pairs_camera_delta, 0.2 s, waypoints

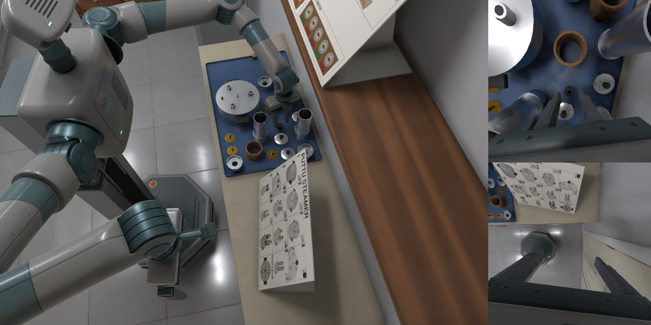R -136 221 721, 3 46 89, 1 89 -46, 128. L 156 -176 1394, 4 46 89, 91 -39 16, 44. Base. Camera 1209, -4 -47 -88

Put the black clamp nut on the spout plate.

R: position x=+0 y=+0 z=+0 rotation rx=-0.1 ry=+0.0 rz=+0.0 | L: position x=+1 y=+9 z=+22 | base forward=+0 left=+0 turn_left=+0.0
